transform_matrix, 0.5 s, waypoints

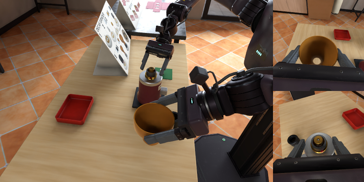R 521 -133 170, 46 65 -60, 82 -58 0, 77. L 604 229 284, 79 -24 -56, -29 -96 0, 94. Base. Camera 693 513 641, -12 -74 -67, -99 15 2
right matrix: 0.346 0.816 0.463 0.521 0.491 -0.578 0.652 -0.133 0.799 0.001 -0.601 0.170; gripper: 0.077
left matrix: 0.532 -0.294 0.794 0.604 -0.163 -0.956 -0.245 0.229 0.831 0.001 -0.556 0.284; gripper: 0.094
base: 0.000 0.000 0.000

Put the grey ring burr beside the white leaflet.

right matrix: 0.348 0.816 0.462 0.522 0.491 -0.578 0.652 -0.133 0.799 0.000 -0.602 0.170; gripper: 0.033
left matrix: 0.532 -0.294 0.794 0.604 -0.162 -0.956 -0.245 0.229 0.831 0.002 -0.556 0.284; gripper: 0.088
